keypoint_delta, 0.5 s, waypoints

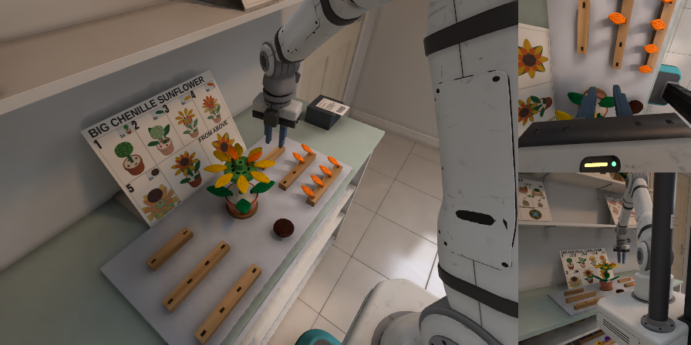R 50 449 567, 1 100 4, 91 0 -42, 27. Base. Camera 644, 1 71 70, 100 -2 0

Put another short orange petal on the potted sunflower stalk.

R541540546493500459497500528
